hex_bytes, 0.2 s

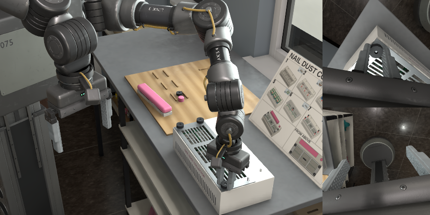R -169 553 765, 0 100 0, -74 0 -68, 110. L 168 876 966, 0 100 0, -74 0 67, 23. Base. Camera 988, -1 54 84, 100 1 0

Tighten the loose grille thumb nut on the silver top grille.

800800800800800800000800800800801802816E0E800800800
